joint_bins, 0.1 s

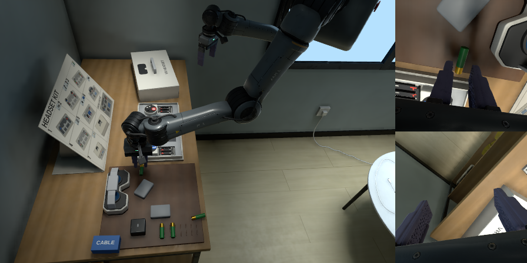R joints 19 -7 -37 86 21 -107 17, 463 11 200, 0 0 -100, 0 100 0, 94. L joints 10 17 46 65 -36 -82 -61, 373 593 59, 0 0 -100, 76 65 0, 26. Torso joints 586. Base. Camera -76 994 882, 33 -60 -73, -83 -55 8

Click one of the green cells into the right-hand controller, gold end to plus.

128 128 128 128 128 128 128 255 128 129 127 127 128 129 128 70 128 128 128 128
